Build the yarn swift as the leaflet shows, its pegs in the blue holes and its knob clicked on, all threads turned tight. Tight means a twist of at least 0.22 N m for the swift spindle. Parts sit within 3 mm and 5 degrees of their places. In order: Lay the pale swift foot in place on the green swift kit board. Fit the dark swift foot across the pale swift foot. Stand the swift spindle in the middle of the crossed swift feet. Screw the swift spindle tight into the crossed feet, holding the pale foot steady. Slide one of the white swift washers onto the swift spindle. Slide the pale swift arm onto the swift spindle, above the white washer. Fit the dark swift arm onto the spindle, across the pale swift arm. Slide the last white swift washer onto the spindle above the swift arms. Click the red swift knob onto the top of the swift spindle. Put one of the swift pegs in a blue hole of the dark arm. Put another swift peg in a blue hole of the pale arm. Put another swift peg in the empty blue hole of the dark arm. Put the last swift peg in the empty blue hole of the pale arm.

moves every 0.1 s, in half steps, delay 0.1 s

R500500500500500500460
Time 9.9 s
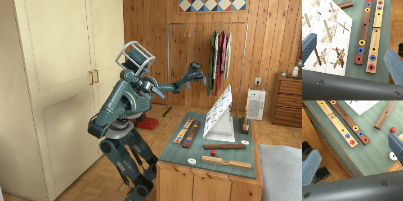C518 R509596556568565534562473427110e436622512 L583608657496554416411536528110e553634743

R508506497500504500460
R520516489503508499460
R537530479505514498460
R556544472507522499460
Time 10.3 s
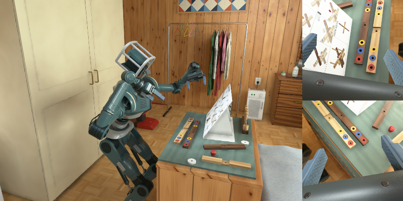C518 R513600553571564531558474422080e438626512 L583608657496554416411536528110e553634743

R570554465507528499500
R576558459508530497500
R577562457508532497500
R580564456510532498500
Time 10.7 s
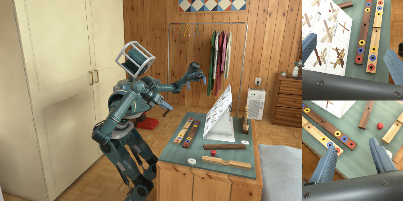C518 R530612545577561519539479410049e440632513 L583608657496554416411536528110e553634743

R580562456510532498500
R578562455508534497500
R578562455508534497500
R578562455509534495500
